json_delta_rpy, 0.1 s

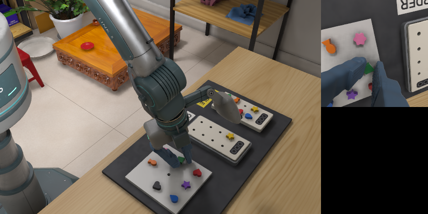R 694 70 36, 17 19 -97, 63 73 25, 16. Camera 885 -396 660, -35 64 -68, 88 48 0

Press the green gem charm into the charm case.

{"arm": {"position": {"x": -1.1, "y": 4.1, "z": 3.5}, "rotation": {"roll": 0.0, "pitch": 0.0, "yaw": 3.6}, "grip": 0.12}}
